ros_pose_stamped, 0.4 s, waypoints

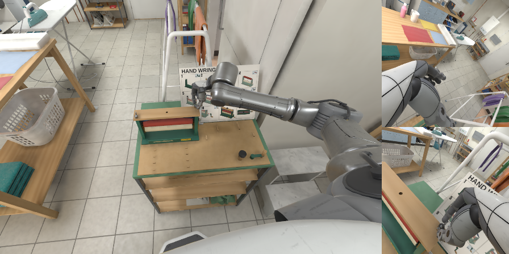R 660 -212 208, -3 16 -99, 98 17 -1, 8, tips 16 33 134, 17 67 136, 6 47 80, -11 43 72. L 591 239 644, 61 -69 -39, -58 -72 37, 104, tips 9 10 133, 25 -112 135, 6 -113 135, -11 -113 131. Base. Head -17 52. Camera 128 -21 755, 59 -18 -79, -29 -96 0
right_pose: {position: {x: 0.6603, y: -0.2124, z: 0.2076}, orientation: {x: -0.641, y: -0.763, z: -0.049, w: 0.064}}
right_gripper: {position: 0.0078}
right_thumb: {thumb_x: 0.0157, thumb_y: 0.0334, thumb_z: 0.1342}
right_index: {index_x: 0.0165, index_y: 0.0673, index_z: 0.1356}
right_middle: {middle_x: 0.0063, middle_y: 0.0474, middle_z: 0.0799}
right_ring: {ring_x: -0.0107, ring_y: 0.0435, ring_z: 0.0716}
left_pose: {position: {x: 0.5908, y: 0.2386, z: 0.6437}, orientation: {x: 0.814, y: -0.180, z: 0.445, w: 0.326}}
left_gripper: {position: 0.1037}
left_thumb: {thumb_x: 0.0088, thumb_y: 0.0099, thumb_z: 0.1331}
left_index: {index_x: 0.0249, index_y: -0.1125, index_z: 0.1348}
left_middle: {middle_x: 0.0065, middle_y: -0.1125, middle_z: 0.1353}
left_ring: {ring_x: -0.0114, ring_y: -0.1133, ring_z: 0.1313}
base: {forward: 0.0000, left: 0.0000, turn_left: 0.000}
head: {pan: -0.299, tilt: 0.902}

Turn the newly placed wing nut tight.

right_pose: {position: {x: 0.6593, y: -0.2134, z: 0.2060}, orientation: {x: -0.861, y: -0.479, z: -0.147, w: 0.080}}
right_gripper: {position: 0.0070}
right_thumb: {thumb_x: 0.0157, thumb_y: 0.0343, thumb_z: 0.1339}
right_index: {index_x: 0.0163, index_y: 0.0677, index_z: 0.1354}
right_middle: {middle_x: 0.0062, middle_y: 0.0474, middle_z: 0.0799}
right_ring: {ring_x: -0.0107, ring_y: 0.0435, ring_z: 0.0717}
left_pose: {position: {x: 0.5906, y: 0.2389, z: 0.6436}, orientation: {x: 0.814, y: -0.180, z: 0.446, w: 0.325}}
base: {forward: -0.0001, left: -0.0003, turn_left: 0.001}
head: {pan: -0.293, tilt: 0.896}
